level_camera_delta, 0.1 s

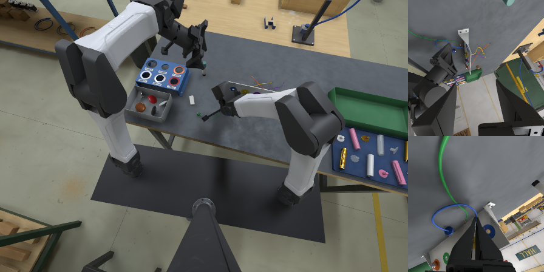R 109 644 432, 29 65 70, -48 -53 70, 2. L -4 442 499, 80 60 7, 12 -27 96, 75. Camera 680, 0 93 36, 100 0 0

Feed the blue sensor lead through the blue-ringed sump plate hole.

R499498502501500500498 L500500500500500500500
